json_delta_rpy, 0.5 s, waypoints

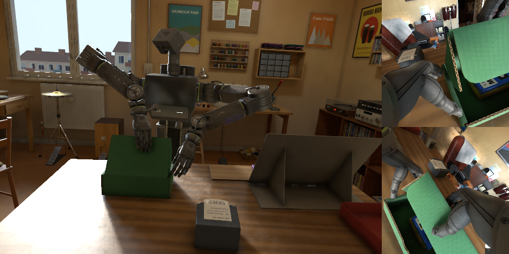R 522 -14 170, 0 0 -100, 87 49 0, 60, tips 13 3 105, 17 75 105, 4 75 105, -11 75 102, -23 76 91. L 511 99 88, 7 -49 -87, -99 -16 1, 81, tips 13 10 103, 17 -89 104, 3 -90 105, -11 -90 102, -24 -88 86. Base. Camera 1441 236 494, -96 -8 -25, -10 99 6

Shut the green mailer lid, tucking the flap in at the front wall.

{"right": {"position": {"x": -22.8, "y": -2.3, "z": -33.4}, "rotation": {"roll": 1.9, "pitch": -17.8, "yaw": -0.4}, "grip": 0.70, "thumb": {"thumb_x": -1.0, "thumb_y": 3.0, "thumb_z": 0.0}, "index": {"index_x": 1.0, "index_y": -1.9, "index_z": 0.0}, "middle": {"middle_x": 0.0, "middle_y": -0.4, "middle_z": 0.0}, "ring": {"ring_x": 0.0, "ring_y": 0.7, "ring_z": 0.0}, "little": {"little_x": -0.1, "little_y": 0.5, "little_z": -0.3}}, "left": {"position": {"x": 0.1, "y": -0.3, "z": -0.6}, "rotation": {"roll": 0.0, "pitch": -0.1, "yaw": 0.0}, "thumb": {"thumb_x": -0.7, "thumb_y": 1.2, "thumb_z": -0.8}, "index": {"index_x": 0.2, "index_y": 0.8, "index_z": 0.4}, "middle": {"middle_x": 0.0, "middle_y": -0.1, "middle_z": 0.0}, "little": {"little_x": 0.5, "little_y": 0.0, "little_z": -0.4}}}
